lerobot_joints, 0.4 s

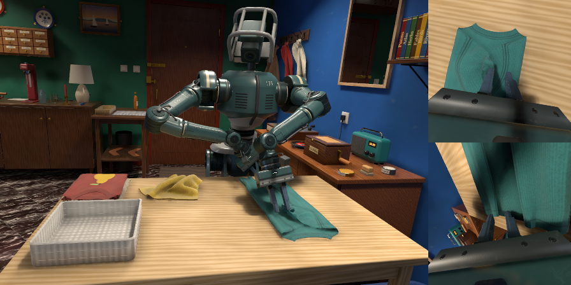R joints 66 43 -103 129 -126 37 -87, 277 11 836, 1 68 -73, 1 -73 -68, 24. L joints 89 -8 -118 60 -109 67 -104, 584 -36 839, 47 18 -87, 0 -98 -20, 24. Torso joints 381. Base. Camera 1334 -399 1229, -96 18 -23, 17 98 5
{"right_j1.pos": 65.9, "right_j2.pos": 42.6, "right_j3.pos": -103.3, "right_j4.pos": 129.3, "right_j5.pos": -126.0, "right_j6.pos": 36.6, "right_j7.pos": -86.5, "right_grip.pos": 22, "left_j1.pos": 88.7, "left_j2.pos": -8.0, "left_j3.pos": -118.0, "left_j4.pos": 59.9, "left_j5.pos": -109.1, "left_j6.pos": 67.0, "left_j7.pos": -104.2, "left_grip.pos": 22, "t1.pos": 380.7, "forward.pos": 0.0, "left.pos": 0.0, "turn_left.pos": 0.0}

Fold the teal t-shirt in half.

{"right_j1.pos": 74.2, "right_j2.pos": 45.2, "right_j3.pos": -102.2, "right_j4.pos": 134.0, "right_j5.pos": -116.5, "right_j6.pos": 46.9, "right_j7.pos": -87.3, "right_grip.pos": 25, "left_j1.pos": 93.8, "left_j2.pos": -1.1, "left_j3.pos": -113.4, "left_j4.pos": 71.4, "left_j5.pos": -105.0, "left_j6.pos": 64.0, "left_j7.pos": -100.0, "left_grip.pos": 28, "t1.pos": 381.0, "forward.pos": -0.3, "left.pos": 0.1, "turn_left.pos": 0.0}
